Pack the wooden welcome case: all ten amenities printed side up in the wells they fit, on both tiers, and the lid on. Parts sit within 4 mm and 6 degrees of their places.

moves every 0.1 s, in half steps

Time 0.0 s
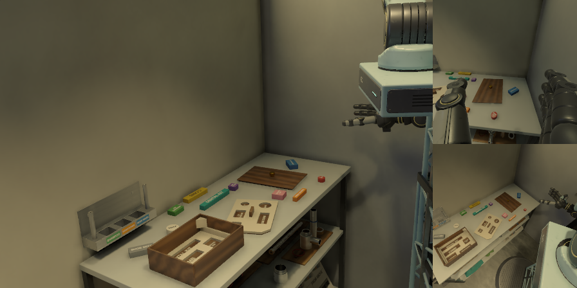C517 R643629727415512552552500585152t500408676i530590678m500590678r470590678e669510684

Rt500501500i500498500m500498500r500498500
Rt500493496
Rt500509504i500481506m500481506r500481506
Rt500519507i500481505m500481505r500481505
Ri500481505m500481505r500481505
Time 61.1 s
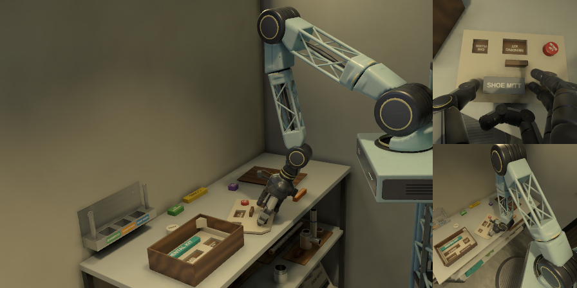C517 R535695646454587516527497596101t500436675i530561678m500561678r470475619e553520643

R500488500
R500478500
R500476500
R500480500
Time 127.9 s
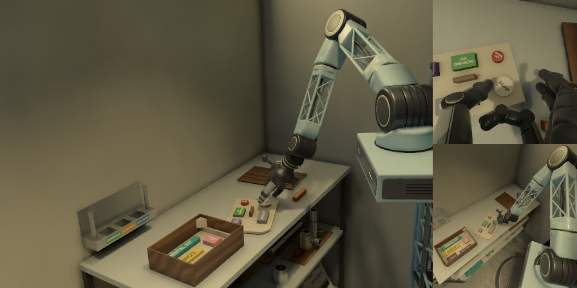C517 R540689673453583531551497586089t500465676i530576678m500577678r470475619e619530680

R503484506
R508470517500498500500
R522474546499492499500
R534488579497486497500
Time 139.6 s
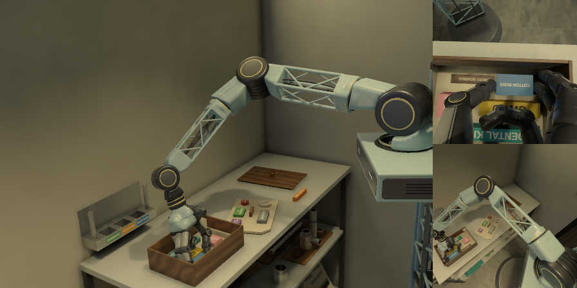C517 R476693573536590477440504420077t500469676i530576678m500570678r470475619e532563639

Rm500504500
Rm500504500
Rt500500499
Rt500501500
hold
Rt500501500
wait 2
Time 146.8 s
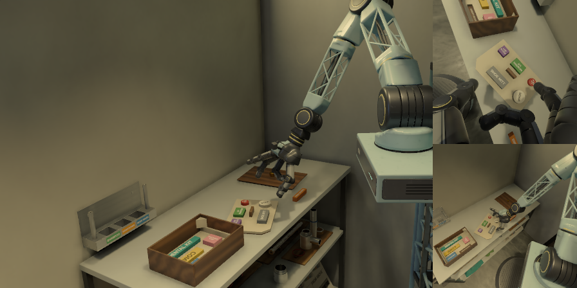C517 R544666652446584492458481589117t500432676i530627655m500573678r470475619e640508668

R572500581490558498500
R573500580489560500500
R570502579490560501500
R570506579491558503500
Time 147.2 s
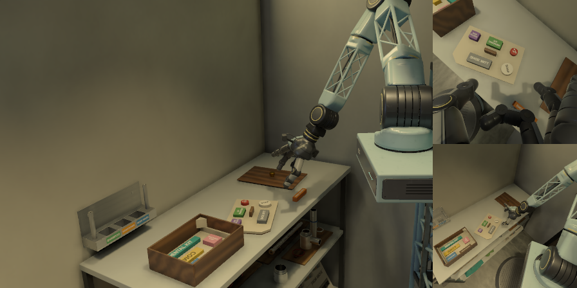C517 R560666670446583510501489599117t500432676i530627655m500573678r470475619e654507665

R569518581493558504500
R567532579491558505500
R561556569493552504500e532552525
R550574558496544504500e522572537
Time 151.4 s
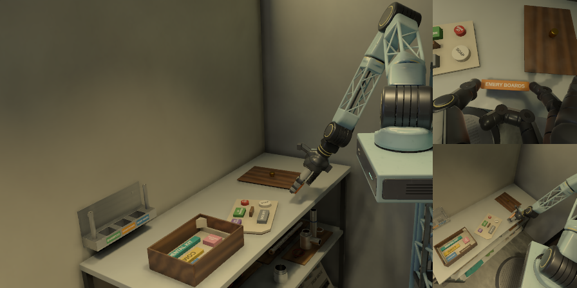C517 R577683689451582528547499588101t500437677i530628654m500562678r470475619e666524673

R437436428500446500500
R428458419500440500500
R427476418500438500500
R427488418497438500500
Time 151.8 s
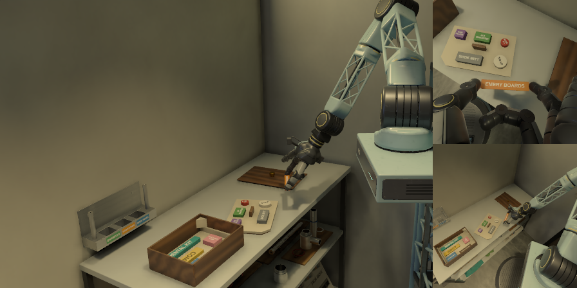C517 R562673672444583506507498600101t500437677i530628653m500562678r470475619e660516670

R426496419497438500500
R427500420499438501500
R428502422499438501500
R430500426499438501500
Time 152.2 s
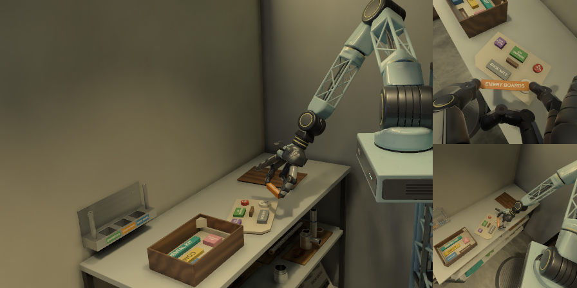C517 R547672654448583480462499593101t500437677i530628653m500562678r470475619e650521675

R430500426499438501500
R431500428500440500500
R431502428499440499500
R432500429499440499500
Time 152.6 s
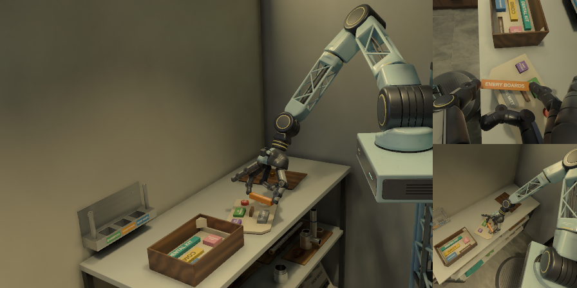C517 R532672637462583458425499566101t500437677i530628653m500562678r470475619e634529680

R434500431499440501500
R435500432499440501500
R437500433500440500500e398550506
R438500435500440500500
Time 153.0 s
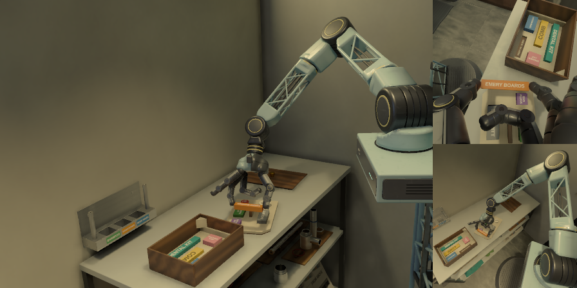C517 R518672622485582445403499526101t500437677i530628653m500562678r470475619e613539682

R439500436500440500500
R439500436500440500500
R439498436500440500500e378542470
R442500439500440500500e379544463
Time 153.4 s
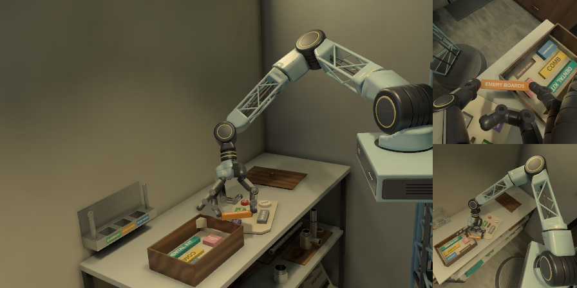C517 R506672609511582444402499480101t500437677i530628653m500562678r470475619e588548678

R443502441500440500500e382538455
R445504439500442500500e381536445
R446510441500442500500e385536438
R452520447501444501500e388542432
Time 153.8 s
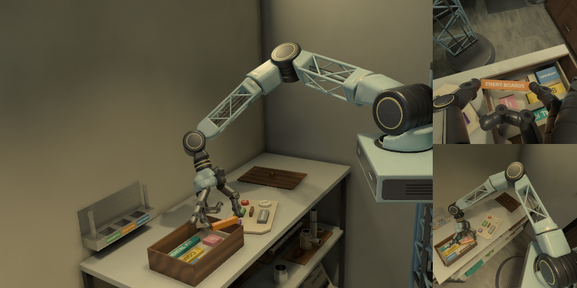C517 R496673598532582452417499444101t500437677i530628653m500562678r470475619e562557667

R459536454503448500500e403542433
R472552471503464500500e430548450
R486562486501482501500
R497552497500494500500
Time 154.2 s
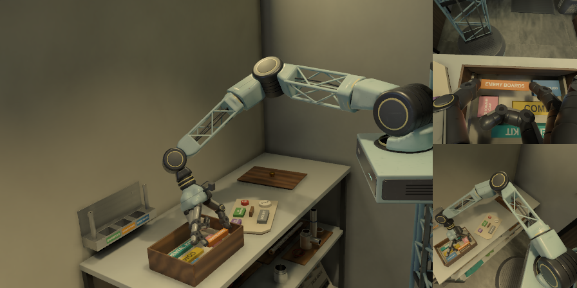C517 R488683589546582465440499420101t500437677i530628653m500562678r470475619e547567656

R500534500
R500518500
R500508500
hold
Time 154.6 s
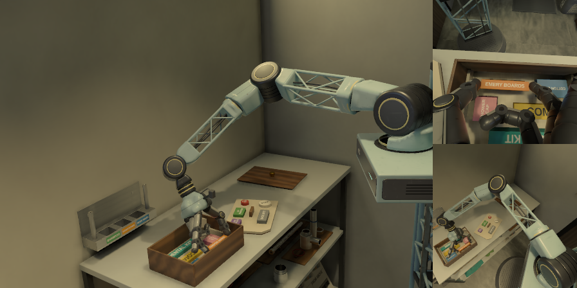C517 R488688589546582465441500419101t500437677i530628653m500562678r470475619e545570655

hold
hold
hold
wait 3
R503504497500498500500
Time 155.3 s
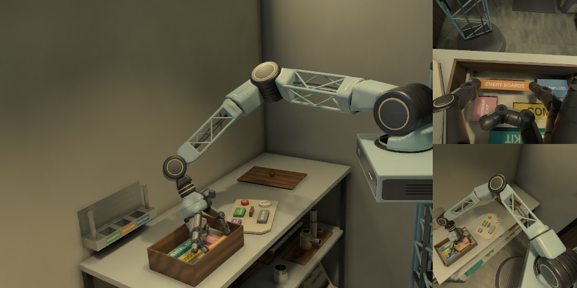C517 R488688589546582465441499420101t500437677i530628653m500562678r470475619e545570655

R506508494501498499500
R506512494501498499500
R504514496
R501514499
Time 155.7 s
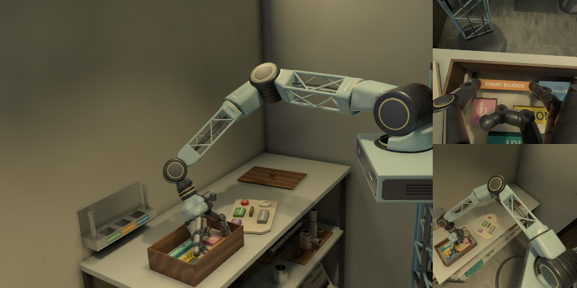C517 R489691588547582467442500419101t500437677i530628653m500562678r470475619e544571654

R500512500
R500510500
R501510499
R500508500
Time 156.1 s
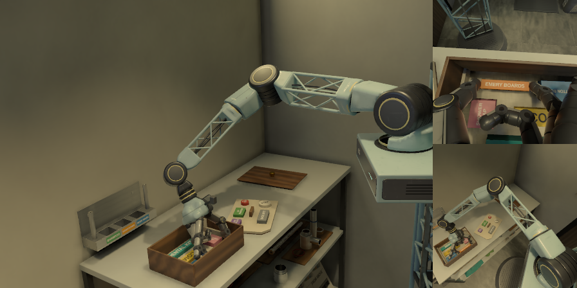C517 R489693588547582467442500419101t500437677i530628653m500562678r470475619e544573654

R500506500
hold
hold
R500500500
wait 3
Rt500490499m500505500
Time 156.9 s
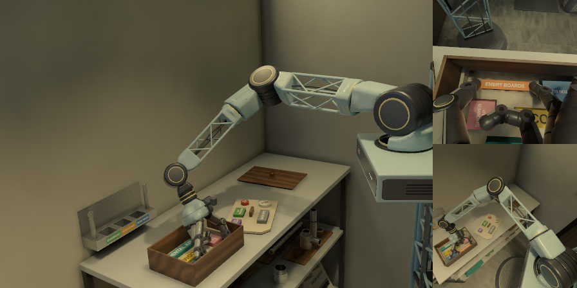C517 R489694588547582467442500419101t500437677i530628653m500562678r470475619e543573654

Rm500507499
Rt500490498
Rt500494499m500503500
Rt500498500m500500501
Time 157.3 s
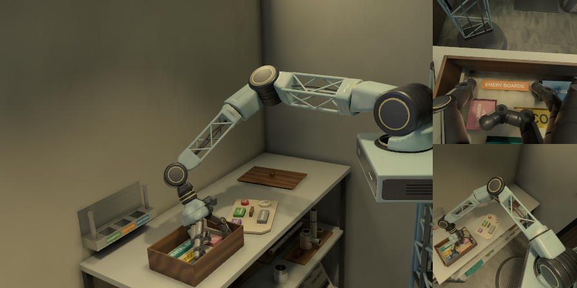C517 R489694588547582467442500419117t500427675i530628653m500568677r470475619e543573654

Rt500501501m500499501
Rt500502501
Rt500503501m500499500
Rt500502500
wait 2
R500482500t500502500i500498502
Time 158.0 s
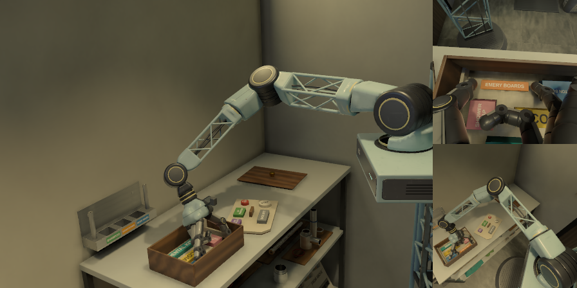C517 R489694588547582467442500419113t500430676i530628653m500567678r470475619e543573654

R500460500e510476507
R500444500e508468506
R500442500e511462506
R499450499e510466504
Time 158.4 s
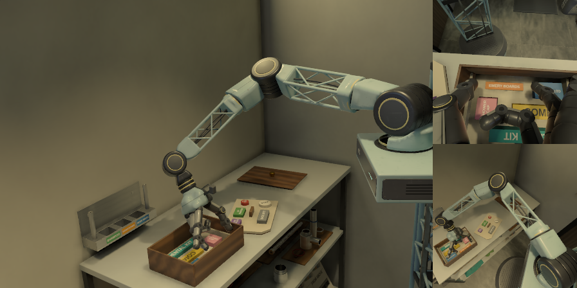C517 R489682588547582467442500419112t500431676i530627655m500567678r470475619e546566655

R501466499e504480502
R501484501e504490502
hold
R500500500
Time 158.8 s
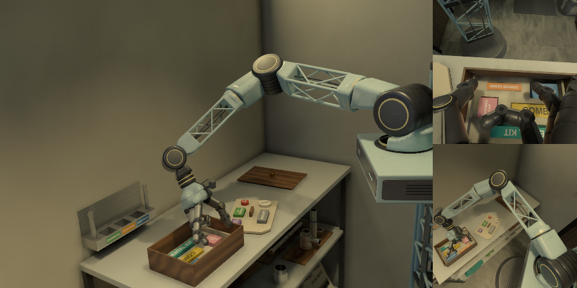C517 R489679588547582467442500419112t500431676i530627655m500567678r470475619e546563656

hold
Rt500514500i500495504m500490500
Rt500526500i500487511m500482501
Ri500484513m500482501
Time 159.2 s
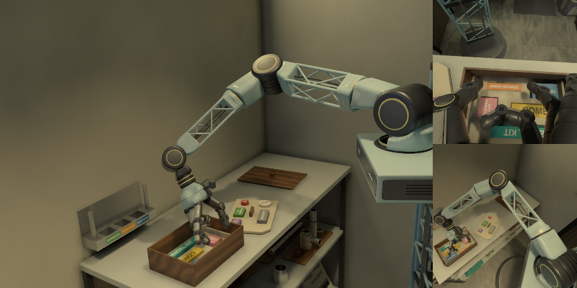C517 R489679588547582467442500419084t500447676i530619662m500555679r470475619e546564656

Ri500484512m500483500
Ri500483511m500489499
Ri500483510m500493499
Ri500482509
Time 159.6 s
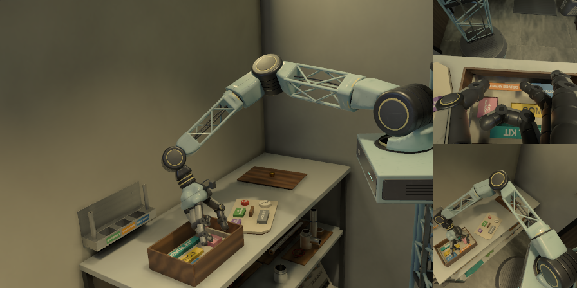C517 R489679588547582467442500419061t500456676i530598676m500541678r470475619e546564655

Ri500483508
Ri500487505
Ri500491503
Ri500494502
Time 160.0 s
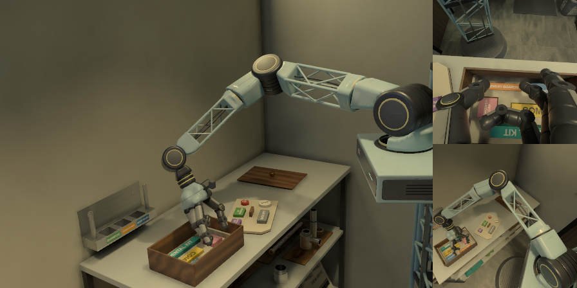C517 R489679588547582467442500419061t500456676i530582683m500541678r470475619e546564655

Ri500494501
Ri500495501
R500496500i500495501
R501482501500504500500i500494501
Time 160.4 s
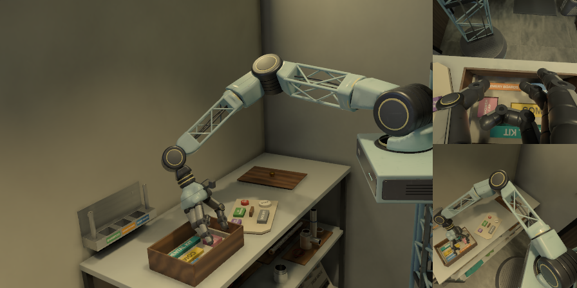C517 R489679588547582466442500419061t500456676i530576684m500541678r470475619e546563655

R504466507501510501500
R512466522503524503500i500495500e542470532
R520474536503540503500i500496500
R526484547503552503500i500495500
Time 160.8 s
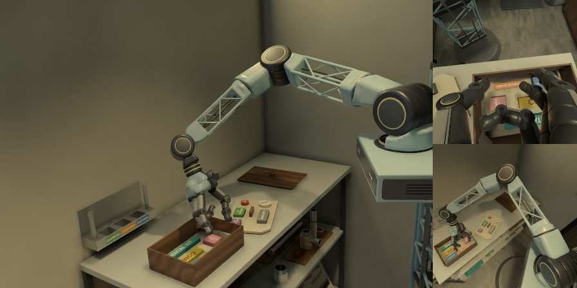C517 R492673594537583459425501434061t500457676i530569684m500541678r470475619e555557662

R528490553503558503500i500495500
R530496552503560503500i500495500e598464553
R530498552504560504500i500495500e597462546
R531500550506560503500i500495499e592456536
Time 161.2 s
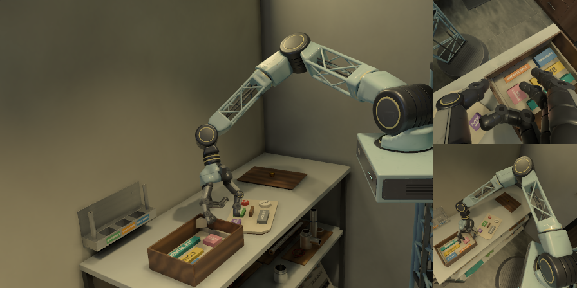C517 R498672605514586451404500473061t500457676i530563684m500541678r470475619e575548672

R530498549506560503500i500495499e584450525
R530498549504560502500i500495499
R530498552504560502500i500494499
R529500550506560500500i500494499
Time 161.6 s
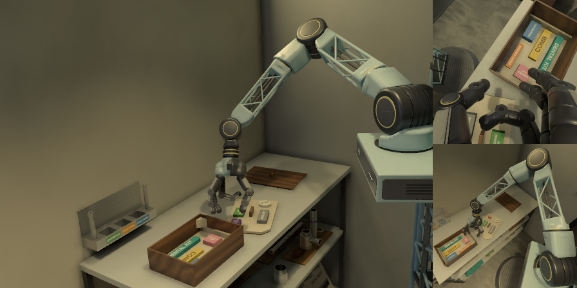C517 R504672616491588453402500518060t500457676i530556683m500541678r470475619e591536676

R529500547506558500500i500494499
R529500547507558499500i500494499
R530498549506558497500i500494498
R529498547506560497500i500495498
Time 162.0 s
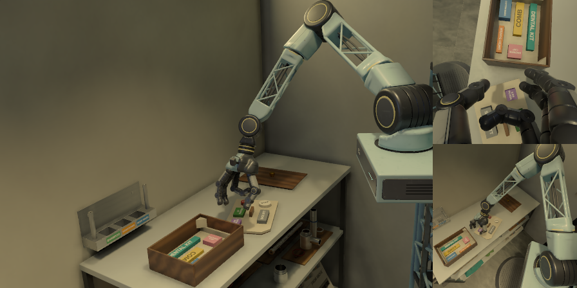C517 R509672627474590465419499559060t500457676i530548681m500541678r470475619e598521671

R529500547506560497500i500495498
R527502546504558496500i500495498
R527502546504558496500i500495498
R527504546504558496500
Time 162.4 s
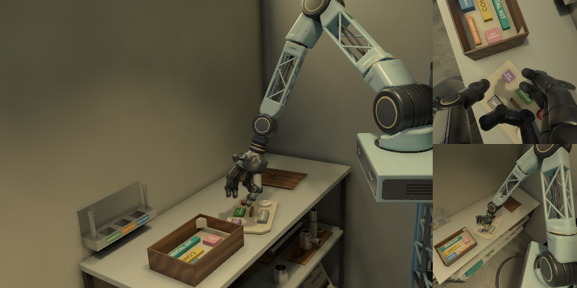C517 R515672638464591482453499588060t500457676i530542679m500541678r470475619e594508661

R527506546504560496500
R527510546503560494500
R524516546503558492500
R522522543502554493500
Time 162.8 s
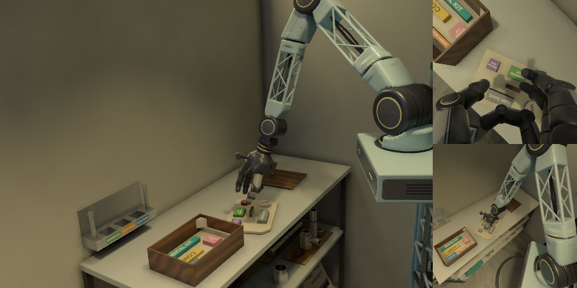C517 R521675648463593500496499600060t500457676i530541678m500541678r470475619e585501652

R519528537503552494500
R518536530503544494500e434514472
R512542522502532496500e440524483
R504540510500518497500e456528495
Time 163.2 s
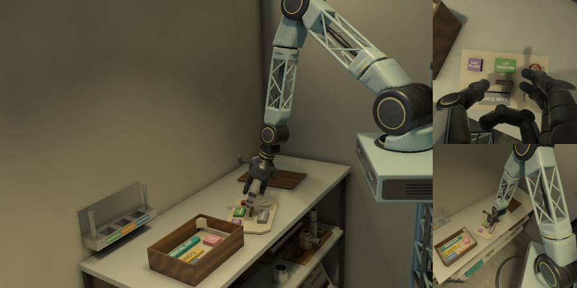C517 R524683655467594510525498597060t500457676i530541678m500541678r470475619e574504648

R500530503500508497500e472524499
R501518499
R500508497
hold
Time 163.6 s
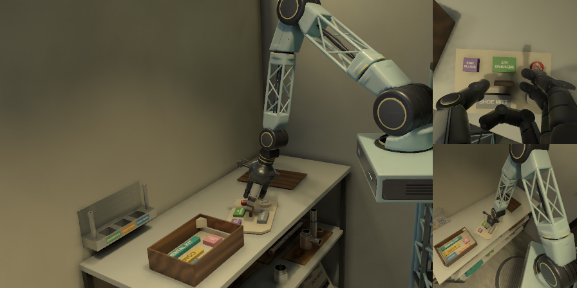C517 R524686655468594511527498596060t500457676i530541678m500541678r470475619e571508648

hold
hold
hold
hold
R503512500
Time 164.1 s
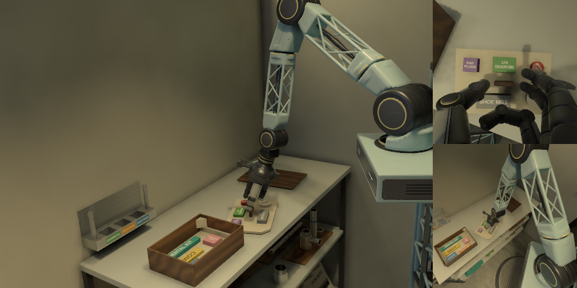C517 R524686655468594511526498596060t500457676i530541678m500541678r470475619e570508648

R503524500
R501530499
R500526500
R500522500503500500500
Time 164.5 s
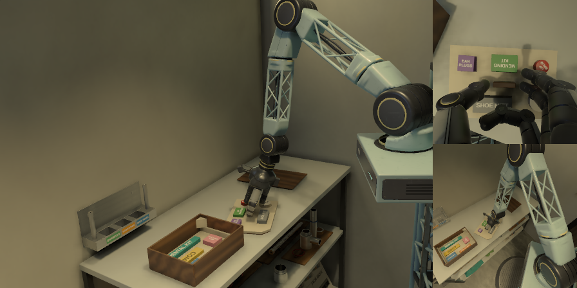C517 R524692655468594511526498596060t500457676i530541678m500541678r470475619e568513651

R500518500
R499510499500500500500
hold
hold
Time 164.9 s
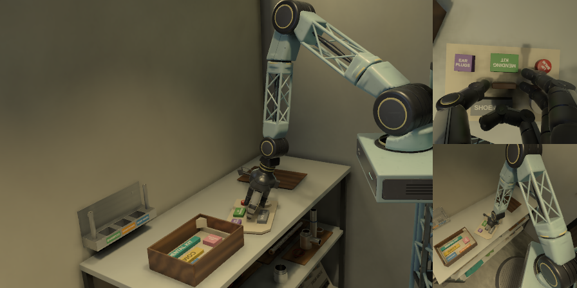C517 R524694655468594512526497596060t500457676i530541678m500541678r470475619e567515651

hold
hold
hold
Rt500509500m500490501
Rm500487499
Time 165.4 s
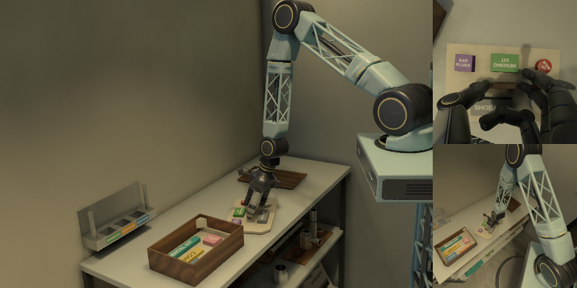C517 R524694655468594512526497596052t500460676i530541678m500536679r470475619e567515651

Rm500486499
Rm500486498
Rt500505499m500484496
Rt500508498
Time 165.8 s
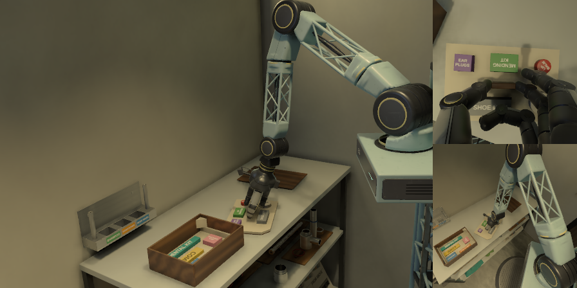C517 R524694655468594512526497596045t500462677i530541678m500530679r470475619e567515651

Rt500512497
Rt500515497
Rt500517496
Rt500519495
hold
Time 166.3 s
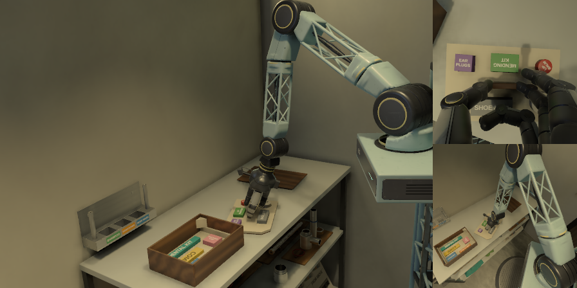C517 R524694655468594512526497596044t500465676i530541678m500532679r470475619e567515651

hold
R500478500
R500454500
R500428500
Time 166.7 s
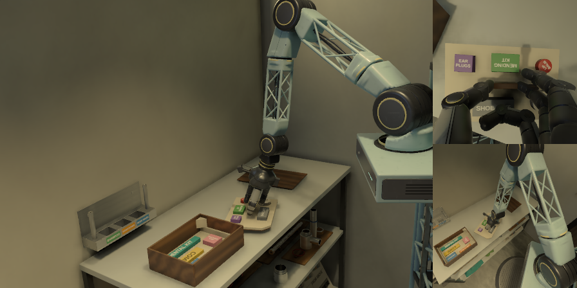C517 R524690655468594512526497596044t500467676i530541678m500535679r470475619e568511649

R500414497500498500500
R493416490500484500500
R485430484500470500500
R476450478500462500500
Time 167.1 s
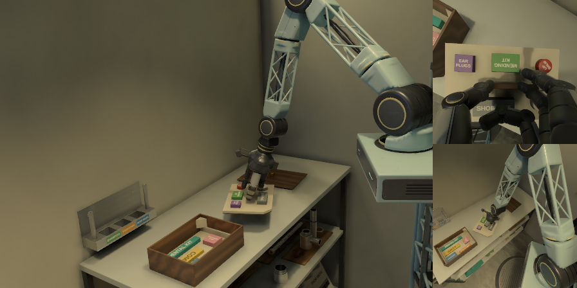C517 R523673652467594508515497599044t500467676i530541678m500535679r470475619e577497643

R474466475500460500500
R471478472500458500500
R472482474500458500500
R472486474499458501500
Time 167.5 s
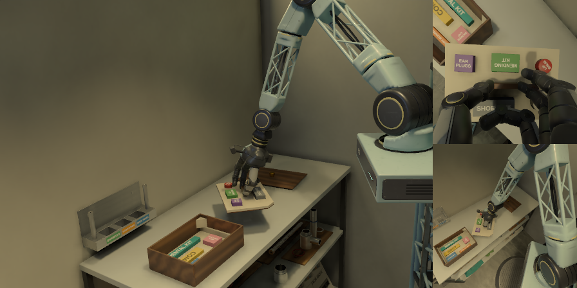C517 R517668647467594498484497599044t500467675i530541678m500535679r470475619e583495644

R472490471499460501500
R471492472500460500500
R471494470500458500500
R471494472499458501500
